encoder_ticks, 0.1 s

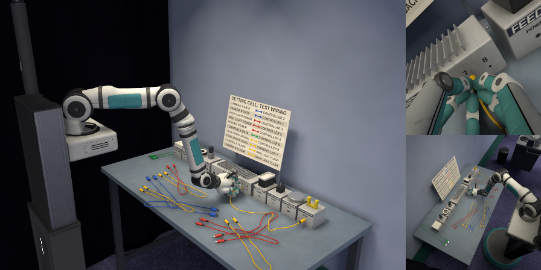R joints 29 81 85 146 52 9, 714 -242 866, 90 -1 -44, -44 0 -90, 10, tips 0 -12 145, 12 -4 145, 8 10 145, -9 11 145, -12 -4 145. Torso joints 878. Base. Camera -463 -1445 1748, 59 73 -34, 78 -63 0
2382,2970,3015,3713,2638,2145,10,0,-12,145,12,-4,145,8,10,145,-9,11,145,-12,-4,145,878,0,0,2048

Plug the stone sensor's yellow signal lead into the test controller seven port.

2381,2971,3013,3714,2637,2146,30,0,-22,146,21,-7,146,13,18,146,-14,20,147,-21,-7,146,878,0,0,2048
